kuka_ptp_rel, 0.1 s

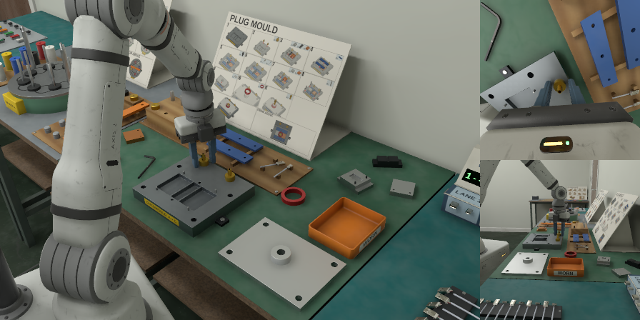R joints -38 22 115 0 43 138, 426 291 44, 0 0 -100, 99 -16 0, 33. Torso joints 365. Camera -23 -626 729, 43 71 -56, 84 -54 -4

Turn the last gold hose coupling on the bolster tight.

PTP_REL {A1 0.04, A2 0.03, A3 -0.02, A4 0.11, A5 -0.01, A6 -11.77}
